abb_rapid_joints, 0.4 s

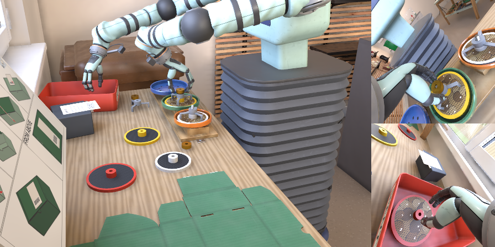R joints 58 48 -55 64 102 -53 -14, 618 -241 71, -1 0 -100, 72 69 0, 36, tips 13 15 104, 20 63 105, 5 63 105. L joints 83 10 -86 70 149 -108 -81, 341 -58 89, -1 -1 -100, 99 -16 -1, 38, tips 13 -14 104, 20 -65 105, 5 -65 105. Torso joints 260. Base. Camera 671 1127 529, -25 -87 -42, -96 29 -2
T_ROB_R: MoveAbsJ [58.0,48.0,-55.2,63.8,102.1,-52.8,-13.8], vmax, fine, tool0;
T_ROB_R: g_MoveTo 35.6;
T_ROB_R: Set_thumb [12.9,14.9,104.3];
T_ROB_R: Set_index [19.9,63.0,104.9];
T_ROB_R: Set_middle [5.3,63.3,105.1];
T_ROB_L: MoveAbsJ [83.4,9.8,-85.8,70.1,149.3,-108.2,-81.4], vmax, fine, tool0;
T_ROB_L: g_MoveTo 37.5;
T_ROB_L: Set_thumb [12.8,-14.4,103.9];
T_ROB_L: Set_index [19.6,-64.6,105.2];
T_ROB_L: Set_middle [5.3,-64.5,105.0];
Set_torso [259.7];
Set_base [0.0,0.0,0.0];

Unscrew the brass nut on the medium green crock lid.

T_ROB_R: MoveAbsJ [58.0,47.9,-55.3,63.7,102.1,-52.8,-13.8], vmax, fine, tool0;
T_ROB_R: Set_thumb [13.0,14.9,104.1];
T_ROB_R: Set_index [19.9,63.4,104.9];
T_ROB_R: Set_middle [5.3,63.1,105.1];
T_ROB_L: MoveAbsJ [87.6,0.6,-89.7,66.7,150.1,-129.4,-99.4], vmax, fine, tool0;
T_ROB_L: g_MoveTo 28.9;
T_ROB_L: Set_thumb [12.8,-17.9,103.9];
T_ROB_L: Set_index [19.6,-59.6,105.2];
T_ROB_L: Set_middle [5.3,-59.5,105.0];
